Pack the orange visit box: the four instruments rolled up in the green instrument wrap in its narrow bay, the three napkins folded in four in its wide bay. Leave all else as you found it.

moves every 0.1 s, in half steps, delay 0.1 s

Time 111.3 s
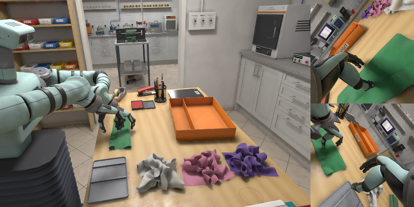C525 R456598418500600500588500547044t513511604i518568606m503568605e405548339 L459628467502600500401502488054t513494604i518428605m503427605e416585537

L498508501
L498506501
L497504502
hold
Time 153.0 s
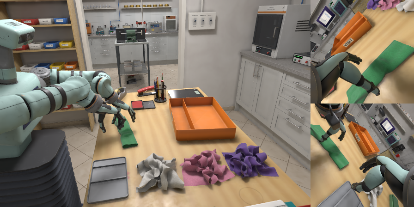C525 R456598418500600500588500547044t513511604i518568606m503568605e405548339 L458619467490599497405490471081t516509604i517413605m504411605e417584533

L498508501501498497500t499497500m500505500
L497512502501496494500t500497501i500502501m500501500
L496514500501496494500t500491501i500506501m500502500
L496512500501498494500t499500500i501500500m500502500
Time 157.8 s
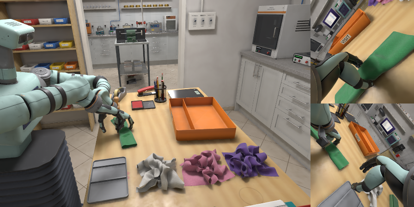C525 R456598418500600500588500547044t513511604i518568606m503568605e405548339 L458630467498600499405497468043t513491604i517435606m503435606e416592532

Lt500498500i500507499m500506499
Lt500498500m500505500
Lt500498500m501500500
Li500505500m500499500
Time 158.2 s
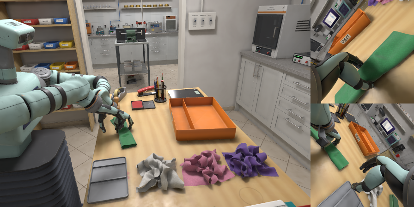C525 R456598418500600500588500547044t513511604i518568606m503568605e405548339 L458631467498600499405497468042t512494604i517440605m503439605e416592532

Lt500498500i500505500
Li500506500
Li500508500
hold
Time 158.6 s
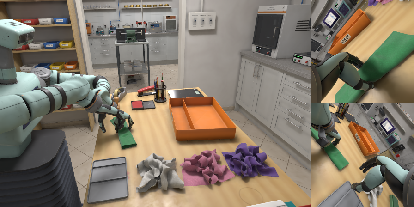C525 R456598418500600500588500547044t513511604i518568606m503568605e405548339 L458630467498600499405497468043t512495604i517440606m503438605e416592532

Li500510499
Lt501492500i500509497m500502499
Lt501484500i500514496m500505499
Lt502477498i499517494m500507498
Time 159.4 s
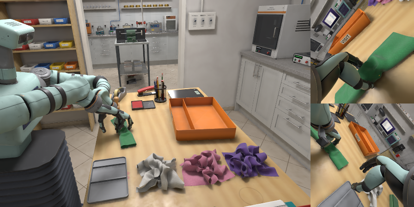C525 R456598418500600500588500547044t513511604i518568606m503568605e405548339 L458630467497600499405497468039t512494605i517444606m503441605e416592532

Li500516495
hold
Lt502477497i499517495m501506499
Li499517495
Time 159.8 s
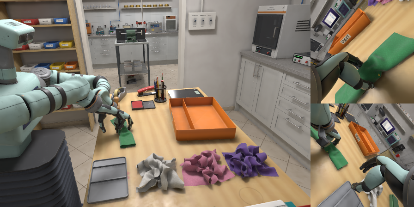C525 R456598418500600500588500547044t513511604i518568606m503568605e405548339 L458630467497600499405497468039t512494604i518444606m503441605e416592532

Lt502476497
Lm500506498
hold
hold
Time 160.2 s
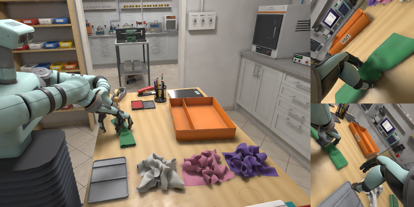C525 R456598418500600500588500547044t513511604i518568606m503568605e405548339 L458630467497600499405497468038t512494604i518444606m504442605e416592532

hold
hold
hold
hold
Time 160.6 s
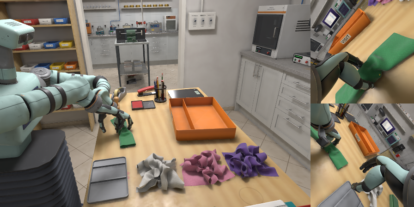C525 R456598418500600500588500547044t513511604i518568606m503568605e405548339 L458630467497600499405497468038t512494604i518444606m504442605e416592532

hold
hold
hold
hold
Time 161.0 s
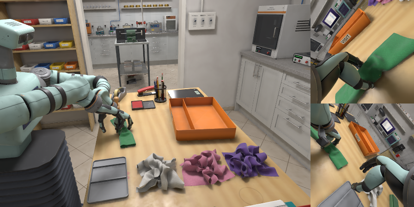C525 R456598418500600500588500547044t513511604i518568606m503568605e405548339 L458630467497600499405497468038t512494604i518444606m504442605e416592532

hold
hold
hold
hold
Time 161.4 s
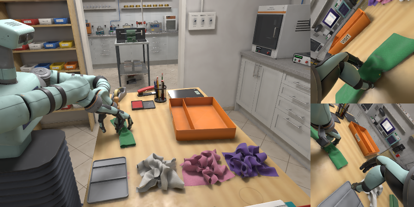C525 R456598418500600500588500547044t513511604i518568606m503568605e405548339 L458630467497600499405497468038t512494604i518444606m504442605e416592532

hold
hold
hold
hold
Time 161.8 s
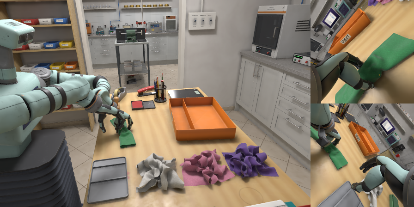C525 R456598418500600500588500547044t513511604i518568606m503568605e405548339 L458630467497600499405497468038t512494604i518444606m504442605e416592532

hold
hold
hold
hold
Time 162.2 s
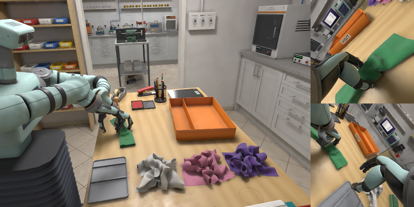C525 R456598418500600500588500547044t513511604i518568606m503568605e405548339 L458630467497600499405497468038t512494604i518444606m504442605e416592532

hold
hold
hold
hold
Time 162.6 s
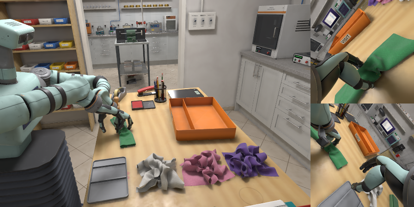C525 R456598418500600500588500547044t513511604i518568606m503568605e405548339 L458630467497600499405497468038t512494604i518444606m504442605e416592532

hold
hold
hold
hold
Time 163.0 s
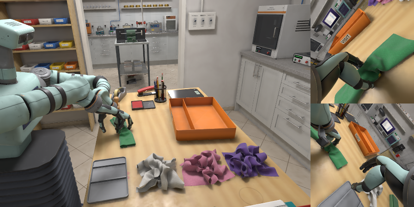C525 R456598418500600500588500547044t513511604i518568606m503568605e405548339 L458630467497600499405497468038t513494604i518444606m504442605e416592532

hold
hold
hold
hold
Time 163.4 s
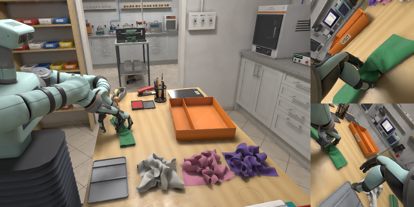C525 R456598418500600500588500547044t513511604i518568606m503568605e405548339 L458630467497600499405497468038t512494604i518444606m504442605e416592532

hold
hold
hold
hold
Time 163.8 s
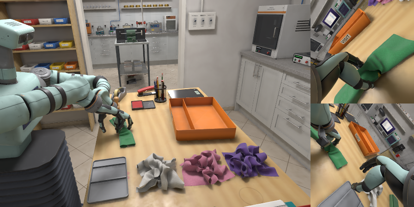C525 R456598418500600500588500547044t513511604i518568606m503568605e405548339 L458630467497600499405497468038t512494604i518444606m504442605e416592532

hold
hold
hold
hold
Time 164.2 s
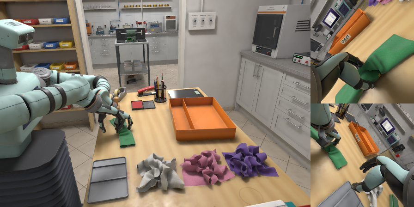C525 R456598418500600500588500547044t513511604i518568606m503568605e405548339 L458630467497600499405497468038t512494604i518444606m504442605e416592532

hold
hold
hold
hold
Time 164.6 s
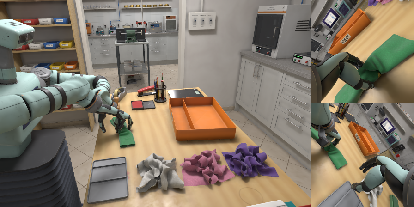C525 R456598418500600500588500547044t513511604i518568606m503568605e405548339 L458630467497600499405497468038t512494604i518444606m504442605e416592532

hold
hold
hold
hold
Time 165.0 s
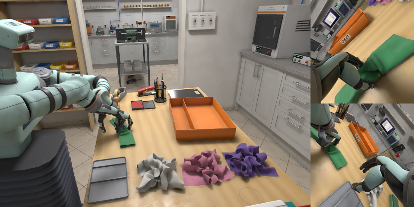C525 R456598418500600500588500547044t513511604i518568606m503568605e405548339 L458630467497600499405497468038t512494604i518444606m504442605e416592532

hold
hold
hold
hold
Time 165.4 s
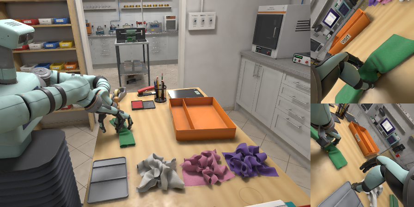C525 R456598418500600500588500547044t513511604i518568606m503568605e405548339 L458630467497600499405497468038t512494604i518444606m504442605e416592532

hold
hold
hold
Lt502477497i499516495
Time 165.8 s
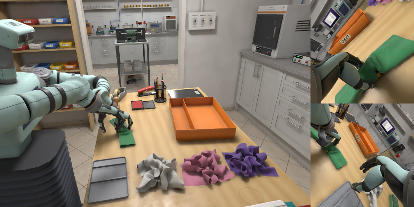C525 R456598418500600500588500547044t513511604i518568606m503568605e405548339 L458630467497600499405497468038t512494604i518444606m504442605e416592532

Lt501485499i499505498m500497500
Lt500498500i500487500m500486501
Lt500505500i500478499m500484501
Lt500507500i500478499m500483500
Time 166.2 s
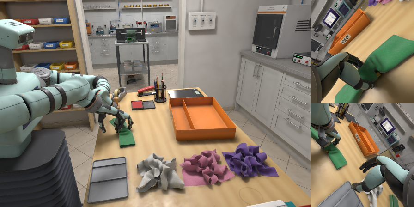C525 R456598418500600500588500547044t513511604i518568606m503568605e405548339 L458630467497600499405497468040t512494604i518443606m504440605e416592532

Li500481498
Li499487498m500495500
Li499494499m500498500
Li500503500
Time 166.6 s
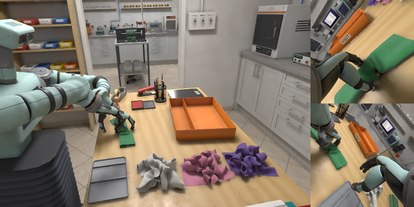C525 R456599418500600500588500547044t513511604i518568606m503568605e405548339 L458631467497600499405497468067t512500605i518417605m504423605e416592532

Li500506501
Lm500498500
Lm500497500
Li500501500
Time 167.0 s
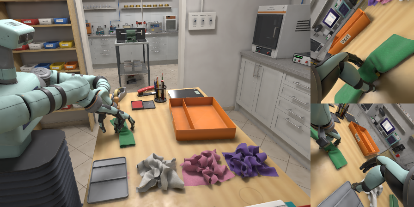C525 R456598418500600500588500547044t513511604i518568606m503568605e405548339 L458631467497600499405497468066t512501604i517420605m504422605e416592532

L497496502
L497492502
L498488501
L498482501m500501500e502498499
L497476502e502496499
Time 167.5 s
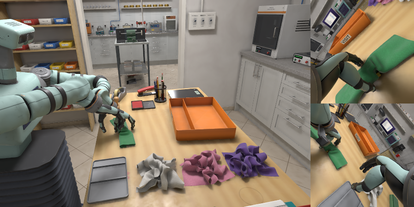C525 R456599418500600500588500547044t513511604i518568606m503568605e405548339 L458630467497600499405497468067t512500604i517421605m504420605e416591532

L497476502
L497478502
L498480501
L498486501
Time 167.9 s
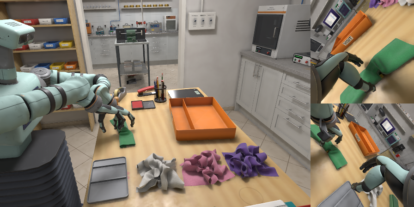C525 R456598418500600500588500547044t513511604i518568606m503568605e405548339 L458625467497600499405497468067t512500604i517421605m504421605e417589532

L497492502
hold
hold
L497498492501500497500
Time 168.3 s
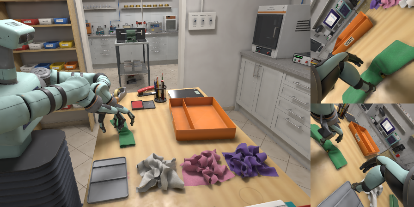C525 R456598418500600500588500547044t513511604i518568606m503568605e405548339 L458624467497600499405497468067t512500604i517421605m504421605e417588532

L498498482503500493500
L500498474504500491500
L499498469504498488500
L499500472505500485500
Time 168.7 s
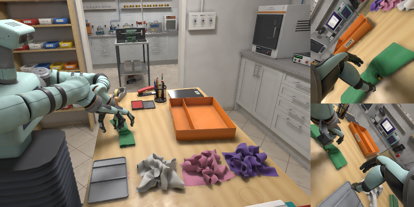C525 R456598418500600500588500547044t513511604i518568606m503568605e405548339 L458624465500600500405500468067t512500604i517421605m504421605e418587529

L498502478504500488500
L499508484500500493500
L500518488
L501518494
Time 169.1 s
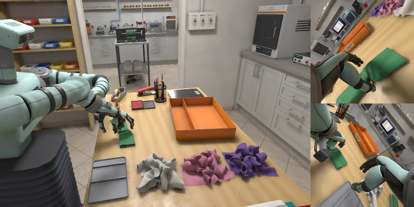C525 R456598418500600500588500547044t513511604i518568606m503568605e405548339 L459625458509600503406510467067t512500604i517421605m504421605e419588523

L502514496
L502508499500500500500
L504502502
L508500505
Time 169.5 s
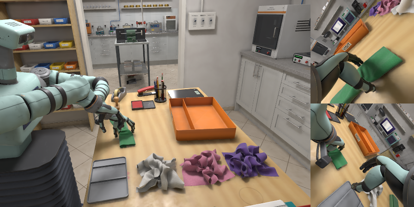C525 R456599418500600500588500547044t513511604i518568606m503568605e405548339 L460629457509600503406510467067t512500604i517421605m504421605e419591522

L509498506
L506496506
L505496504
L502496503
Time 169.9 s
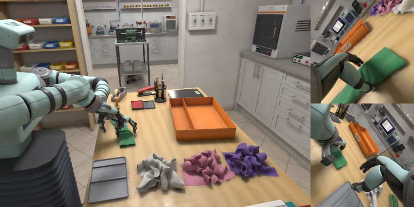C525 R456598418500600500588500547044t513511604i518568606m503568605e405548339 L462630458509600503406510467067t512500604i517421605m504421605e419591522

hold
hold
L498498504
L496498505
L497496507
